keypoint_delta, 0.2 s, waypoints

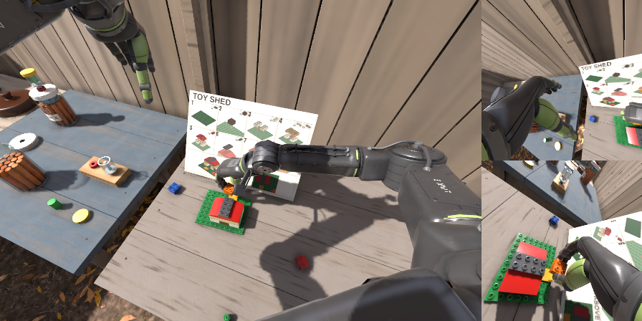R -37 581 370, -1 100 -1, -87 0 50, 25, tips 15 25 124, 23 65 125, 6 66 125, -10 42 56, -22 42 51. L -187 222 395, 0 100 0, 26 0 -96, 96, tips 15 12 123, 21 -106 124, 4 -106 125, -13 -107 122, -28 -104 102. Base. Camera 654, 0 77 64, 100 0 0

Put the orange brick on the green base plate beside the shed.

R468504505487499512510499492t505541481i498479492m499480491r500500500l500500500 L499501500501499500501499500 B500500500
